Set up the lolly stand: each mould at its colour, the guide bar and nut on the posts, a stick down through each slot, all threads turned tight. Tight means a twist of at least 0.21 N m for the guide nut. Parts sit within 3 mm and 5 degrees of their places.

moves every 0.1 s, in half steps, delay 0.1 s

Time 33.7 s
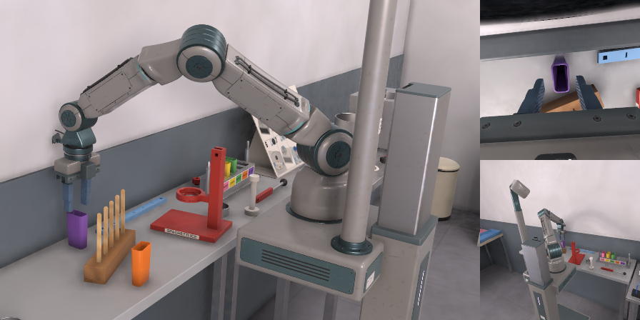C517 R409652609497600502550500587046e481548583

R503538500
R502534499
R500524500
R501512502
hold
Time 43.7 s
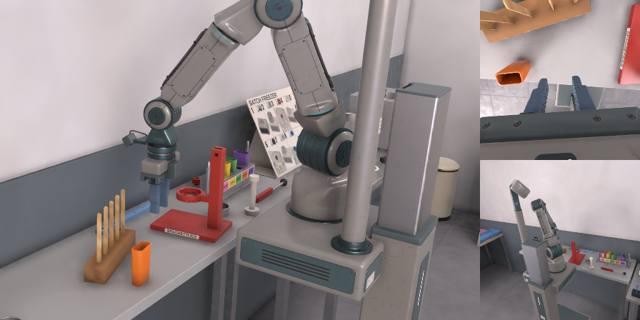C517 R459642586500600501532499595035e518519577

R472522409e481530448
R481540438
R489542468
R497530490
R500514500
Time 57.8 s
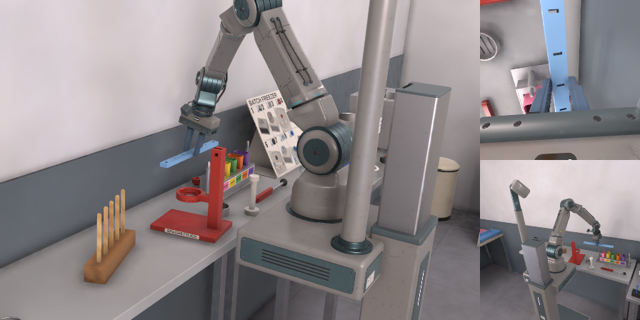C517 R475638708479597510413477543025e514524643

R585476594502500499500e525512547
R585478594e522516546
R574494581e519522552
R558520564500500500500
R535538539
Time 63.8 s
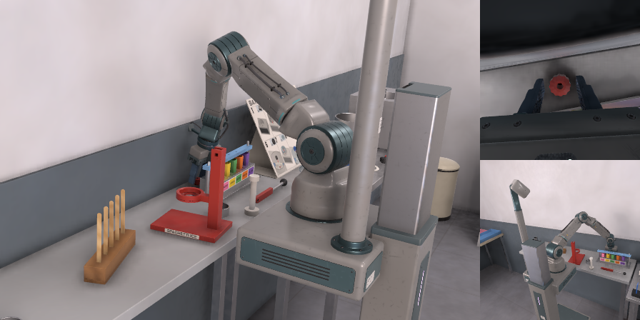C517 R474675738478597514555501583046e496558666

hold
hold
hold
R500500500502500499478
hold
hold
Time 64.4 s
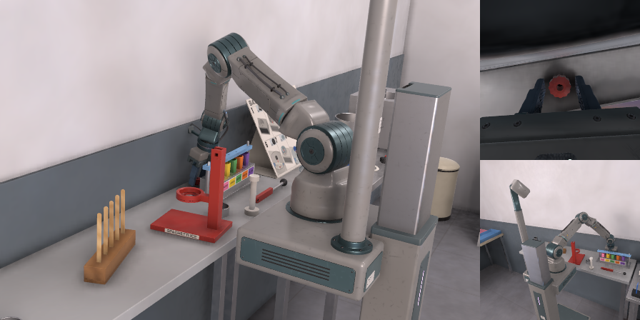C517 R474676738479597514555500583029e496559667

hold
R500492500
R500478500e500490490
R500454500e500476482
R503426500e504460473
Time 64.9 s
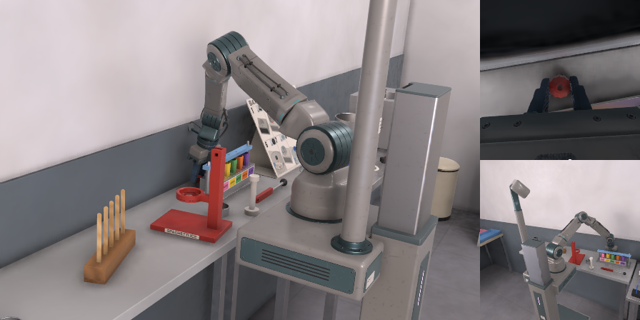C517 R474671738479597514555500583029e496556665

R511400507498498501500e516448472
R525390515498492501500e528446480
R543396530500484500500
R562412545500478500500
R581436555500474500500
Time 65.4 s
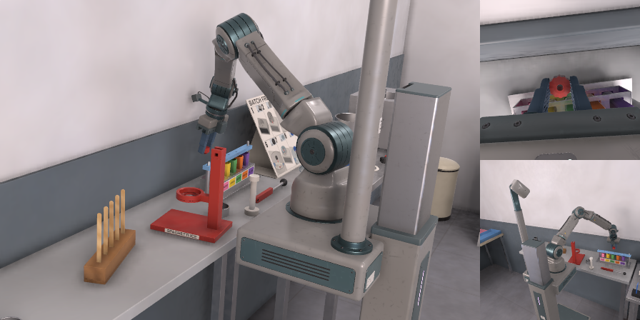C517 R480647743477597513548500588029e501546661

R594458565500470500500
R599474567499466498500
R599482567499466498500e559530563
R589490561500470500500e554536559
R575500550500474500500e547536552
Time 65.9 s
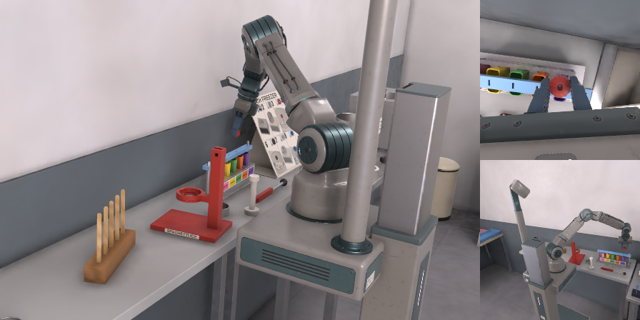C517 R505638760475597505522500598029e517546674

R551512533500482500500
R524520517
R504518505
R500510500
hold
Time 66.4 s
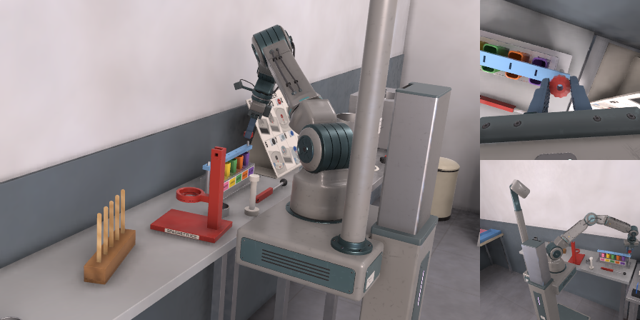C517 R514641766474597503511500599029e525553683

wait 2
R498502501
R498504501501498502500
R498508501
R500508500
R500510500
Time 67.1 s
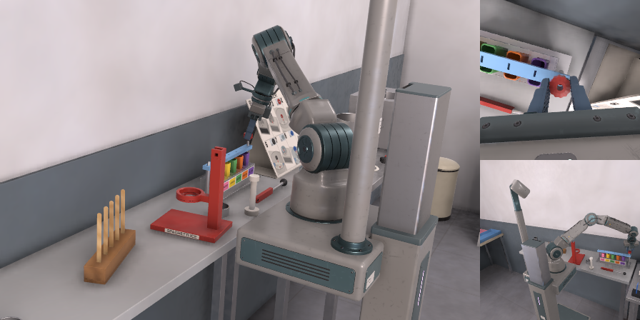C517 R514642767474596503510500599029e525554683

R500512500
R500512500
R500514500
R500500500
hold
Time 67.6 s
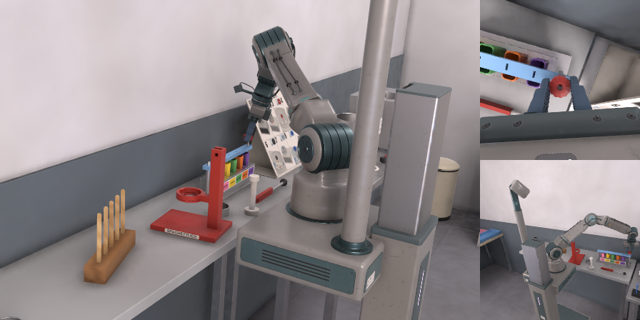C517 R514644767473596504510499599029e525554683

hold
hold
hold
hold
R500496500
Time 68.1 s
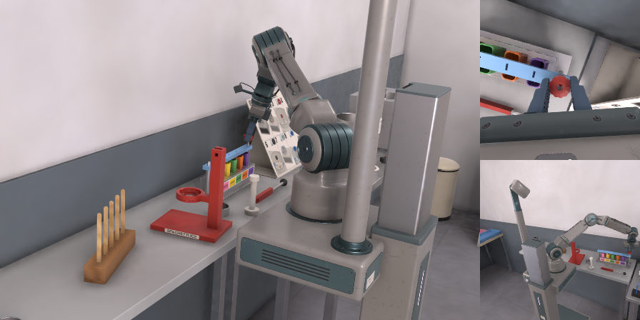C517 R514644767474596503510500599029e525554683

R500494500
R500494500
hold
hold
hold
R500502500498502501500
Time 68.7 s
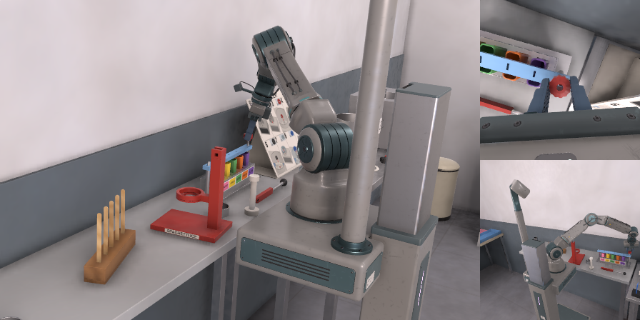C517 R514643767474596503510499599029e525554683

R498504501497502500500
R498508501
R498510501499500498500
R500510500
R500514500
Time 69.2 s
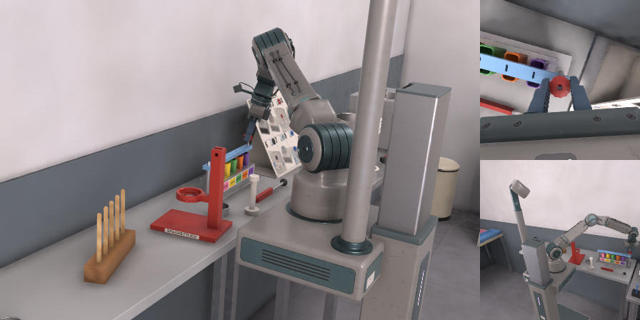C517 R513644767474597502511501599029e525555684

R500500500
hold
hold
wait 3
R500498500
R500494500
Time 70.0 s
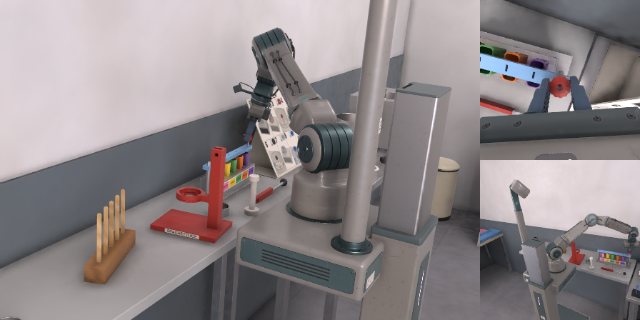C517 R513644767474597502511501599029e525555684

hold
hold
hold
hold
R502504499
R502506499
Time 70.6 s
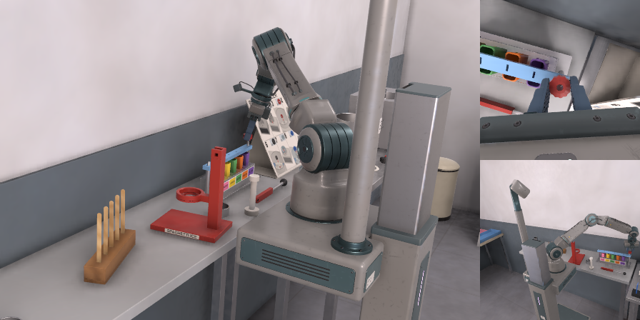C517 R513643767474597502511501599029e525555684

R502510499
R500510500
R500512500
R498510501
R500510500
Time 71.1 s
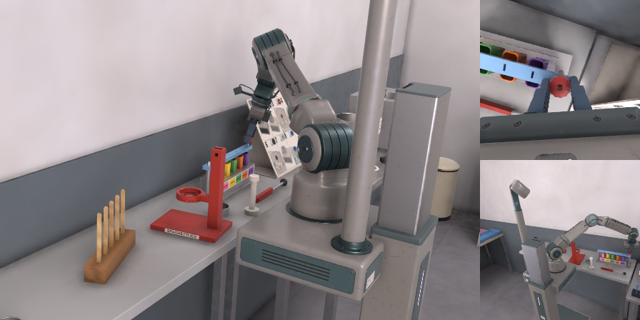C517 R514645767474597502511501599029e525556684

R500510500
R498510501
R500500500
R498500501
hold
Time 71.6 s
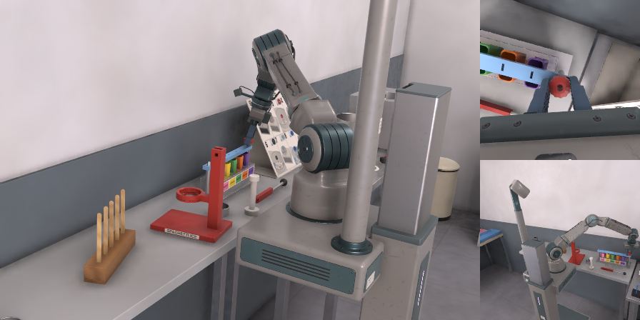C517 R514647767474597502511501599029e525556685

hold
hold
hold
R498500501500500500512
hold
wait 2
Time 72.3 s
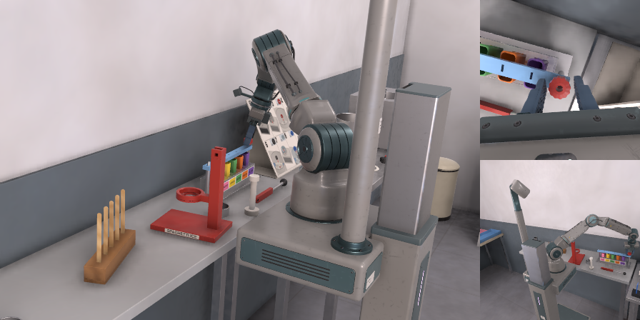C517 R514647767474597502511501599041e525556685

hold
R500500500499500493500
R500500500500500484500
R500500500498500473500
R502498499496500467500
R502498499497500471500
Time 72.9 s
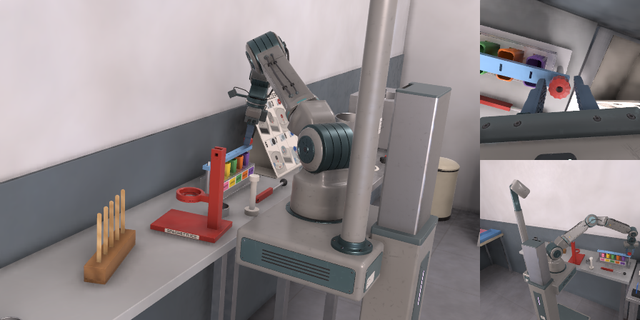C517 R514647767491600500511501599041e519560684

R503500500500500482500
R503500500500500490500
hold
hold
hold
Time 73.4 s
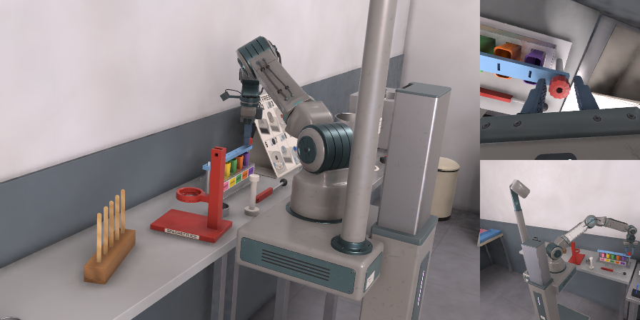C517 R514647767500600500511500599041e516562683

hold
hold
R500500500500500500484
hold
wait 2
R501500502501524502500
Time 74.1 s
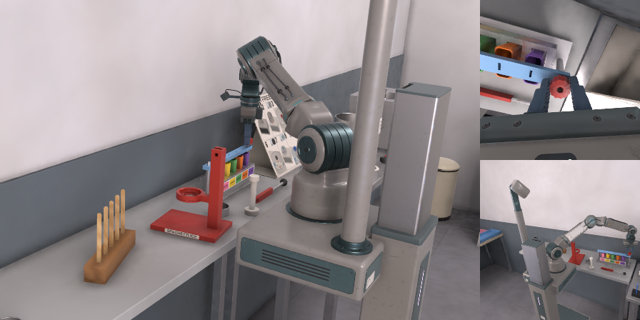C517 R514647767500600500511500599029e516562683

R501500502501566502500
R500500500501598502500
R500500500502608499500e476516493
R499500498502610499500
R499500498503610500500
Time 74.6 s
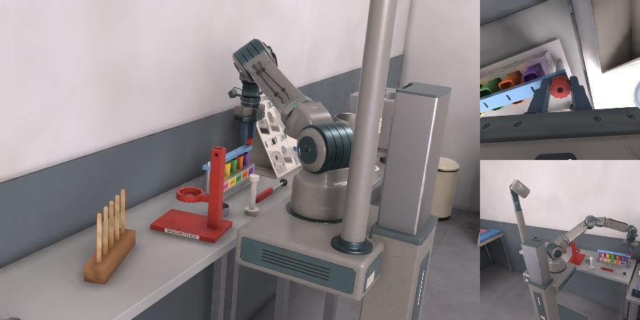C517 R514647767500600500573500568029e513564683

R499500498503610500500
R499500498500610500500e481520495
R497500497500594500500
R497500497500564500500
R496500498500544500500
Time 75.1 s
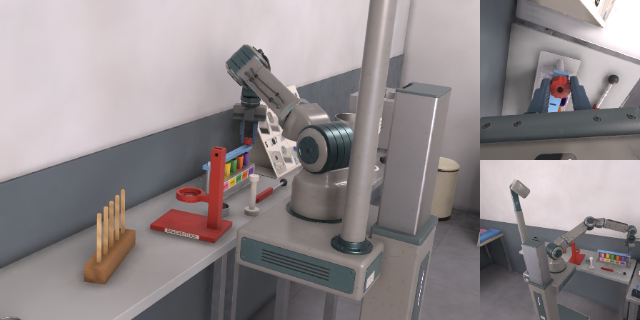C517 R515647767500600500598500479029e508568682

R496500498500536500500
R496500498500536500500
R496500498501536502500
R495500497501552502500
R495500497501580502500e485514497
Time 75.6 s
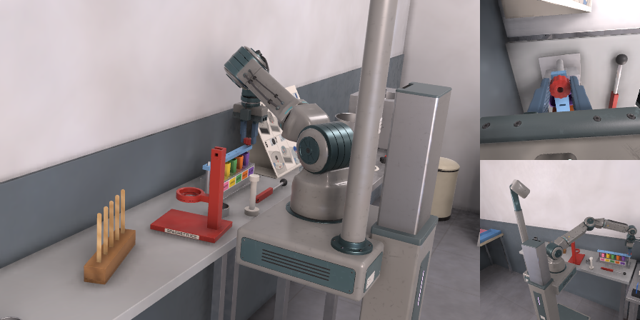C517 R515647767500600500586500449029e508569682

R493500498501600502500
R493500498501608502500
R492500499501608502500
R492500499501608502500e487518497
R492500499501608502500
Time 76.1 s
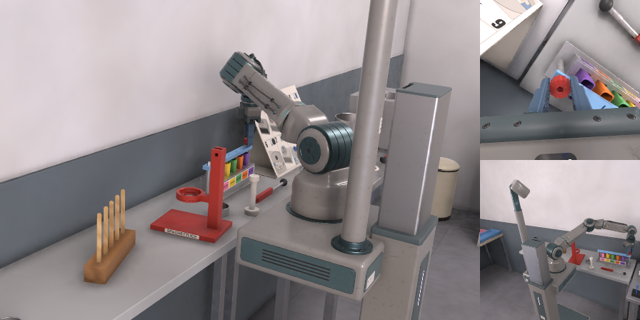C517 R516647767500600500511500401029e505573681

R492500499503610500500
R491500502503610500500
R491500502504610502500e487516497
R493500501504584502500
R493500501503542500500
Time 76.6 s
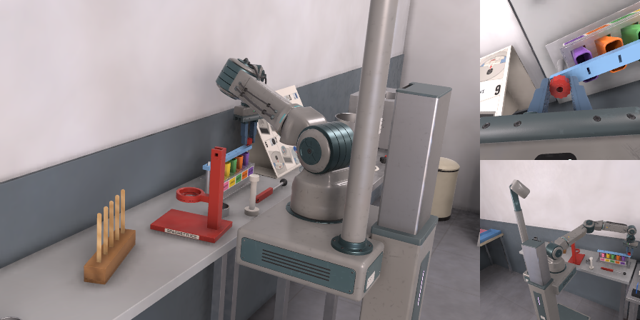C517 R515647767500600499423500436029e502577681

R494500502501512502500
hold
hold
R500500500500500500500
hold
hold
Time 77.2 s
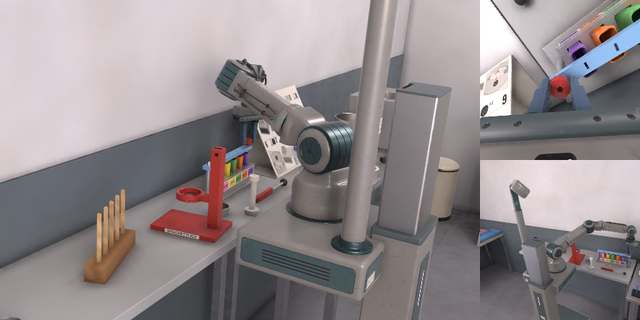C517 R515647767500600500417500445029e502578681

hold
R497500500500498500510
hold
hold
hold
R501500502500482500500
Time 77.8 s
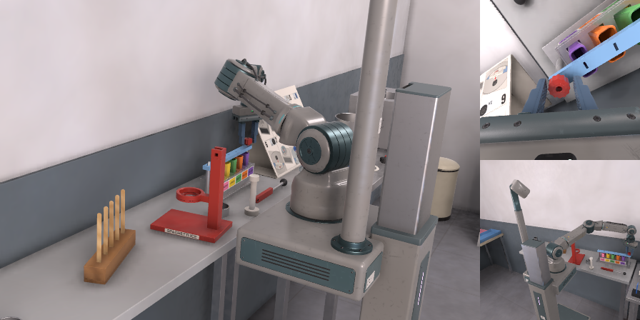C517 R515647767500600500417500444039e502577681

R498500501500440500500
R497498500500402500500
R500498500500388500500e506486501
R502500499499386498500
R501500502499384498500
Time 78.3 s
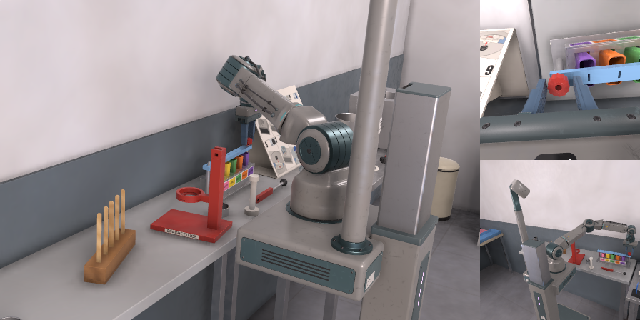C517 R515647767500600500472500404039e503574681

R500498500497384500500e513486503
R502500499497386500500
R500500500498386501500
R500500500500386500500e511482501
R503500500500386500500
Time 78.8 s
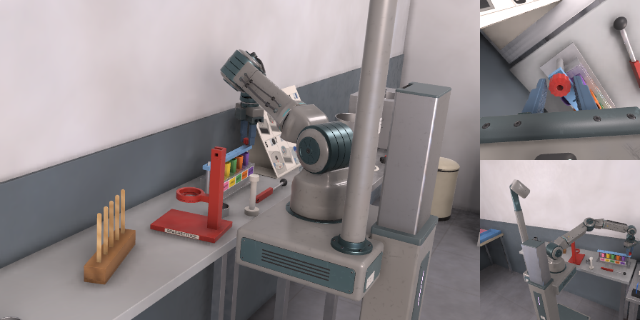C517 R514647767500600500562500421039e506570681

R500500500499384498500
R500498500499384498500e513486503
R500498500499386498500
R502502499499386498500
R501500502497386500500e518488503
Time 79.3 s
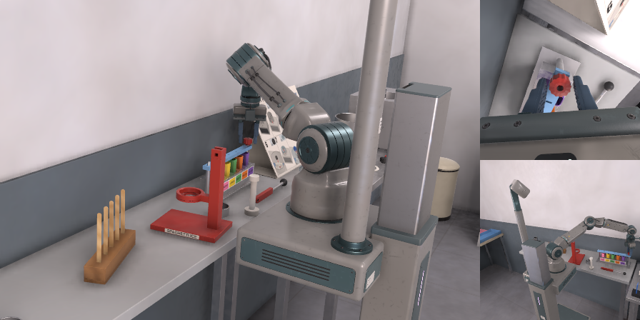C517 R514647767500600500599500514039e509566682

R500500500497386500500
R500500500500386500500
R500500500500384500500
R502498499499384498500e517488504
R500500500499402498500
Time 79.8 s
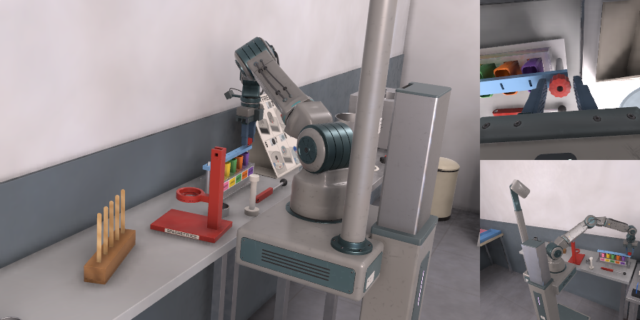C517 R515647767500600500527500596039e516562683

R500500500500446500500
hold
hold
hold
hold
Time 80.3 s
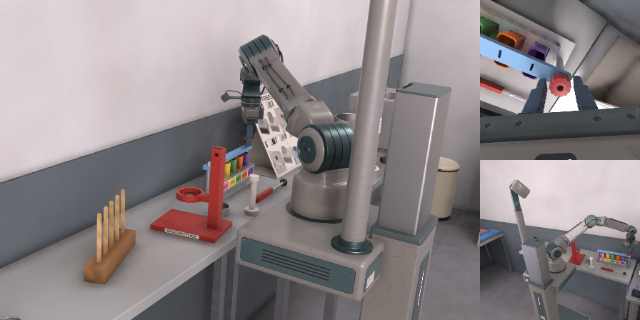C517 R515647767500600500493500600039e517561683

R500500500500500500486
hold
hold
hold
R500500500500504500500
R500500500500538500500
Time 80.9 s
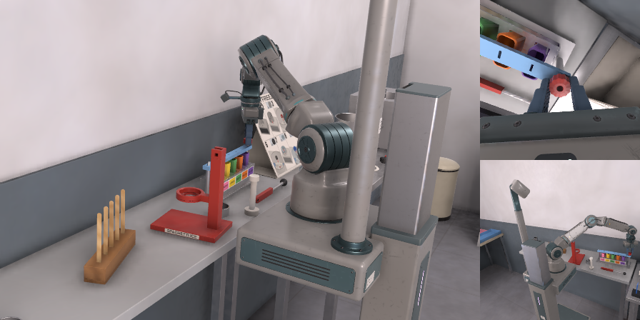C517 R515647767500600500493500600029e517561683

R500500500500582500500
R500500500501608502500e478514495
R500500500501614502500
R500500500502614499500
R500500500502614499500
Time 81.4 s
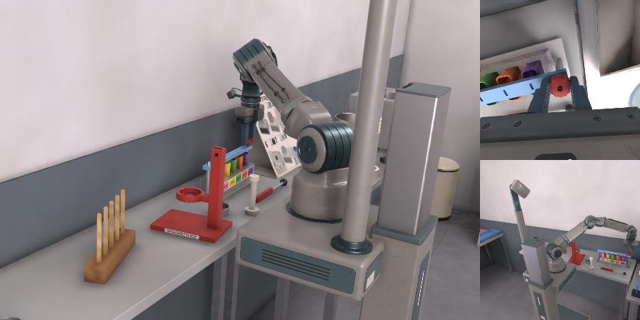C517 R515647767500600500567500574029e513564683

R500500500503616500500e479516494
R500498500503616500500
R500498500503616500500
R500498500502614499500
R500498500503614500500e479520496
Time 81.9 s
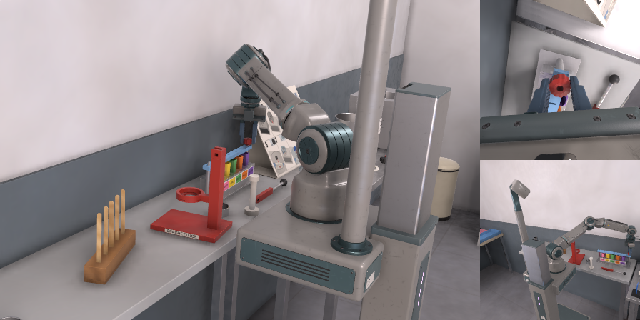C517 R515647767500600500598500479029e509567682

R500498500503614500500
R500498500500590500500
R500498500500560500500
R500498500500542500500
R500498500500538500500
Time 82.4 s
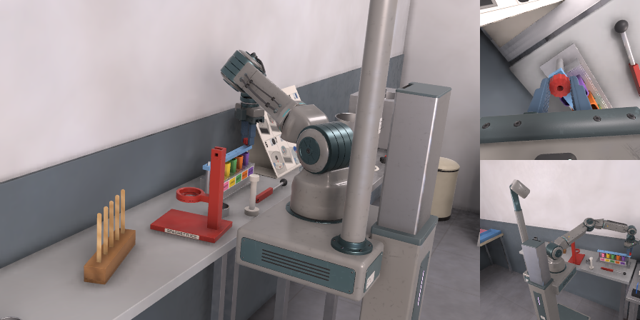C517 R515647767500600500553500415029e505571681

R499498498503538500500
R499498498503540500500
R499498498500564500500e490514498
R499498498500592500500
R499498498501610502500
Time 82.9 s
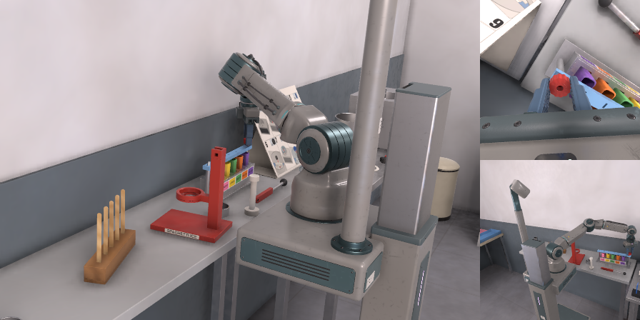C517 R515647767500600500499500400029e504574681

R499498498501614502500
R499498498503614500500e487516497
R499498498503612500500
R499498498502578499500
R499498498500534500500
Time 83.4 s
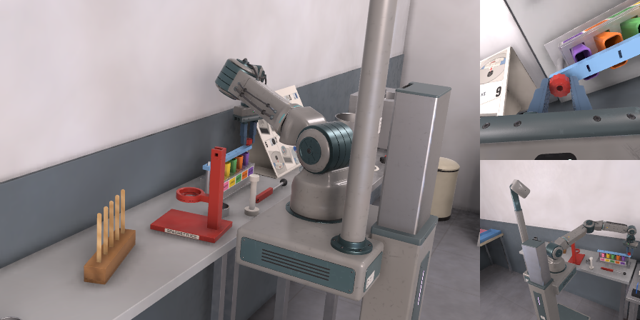C517 R515647767500600500418500442029e502577681

hold
hold
R499498498500500500510
hold
hold
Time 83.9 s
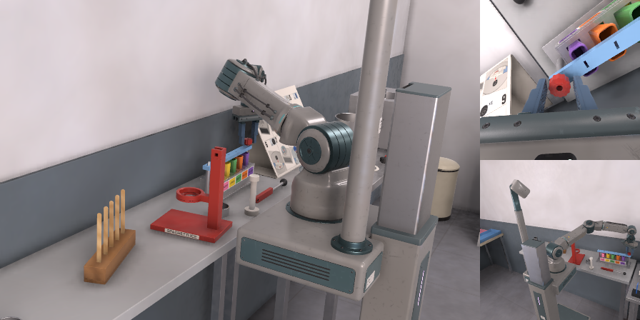C517 R514647767500600500416500445039e502577681

hold
R502502499500496500500
R502500499500462500500
R500500500500418500500e503492500
R500500500500392500500
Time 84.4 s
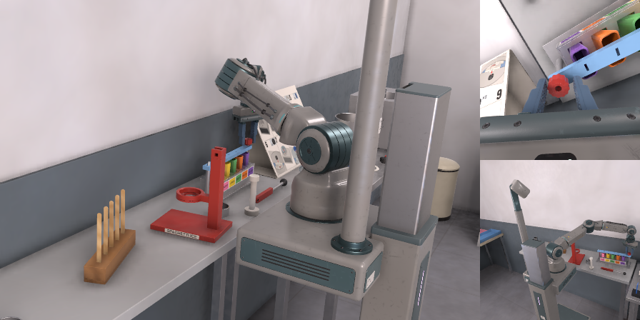C517 R514647767500600500428500431039e502577681

R500502500499386498500
R500498500499384498500e508486501
R501498502499384498500
R502500499497386500500
R500500500498386501500e511486501
